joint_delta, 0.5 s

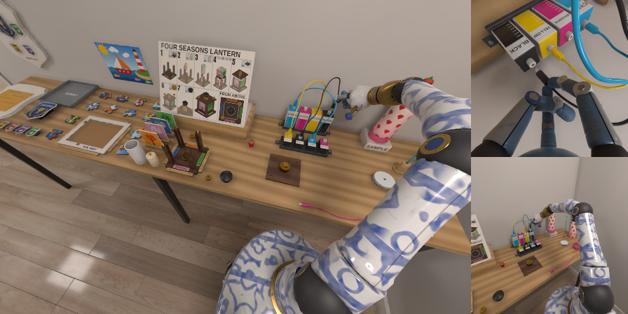R joints 35 42 28 68 31 46 -77, 744 -70 182, 61 47 -64, 46 45 77, 13, tips 0 29 102, 9 1 144, -6 -1 142. Torso joints 413. Base. Camera 12 171 630, 59 16 -79, 27 -96 0

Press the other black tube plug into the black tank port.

R491515496499494487497499t500500500i485499492m513499493
